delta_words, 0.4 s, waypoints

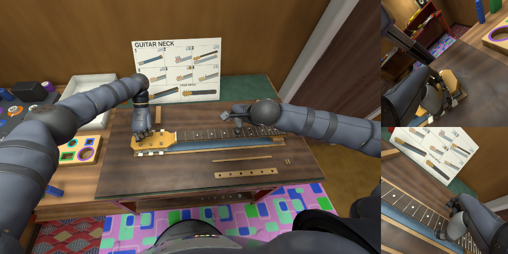R 172 523 387, -1 100 0, -8 0 100, 38, tips 15 10 124, 15 83 126, 6 44 74, -10 40 66, -21 39 59. L -205 587 378, 0 100 -2, 0 2 100, 1, tips 21 -35 106, 18 -58 108, 6 -44 63, -10 -41 57, -21 -41 51. Base. Head -9 54. Camera 1493, 0 81 59, 100 0 0

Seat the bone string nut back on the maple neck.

R left 1 tipaway 0 close 1t500500500i500501500m500500500r500500500l500500500 L left 4 down 1 cw 7 close 1t499478485i505522483m500499499r500498499l500499499 B500500500
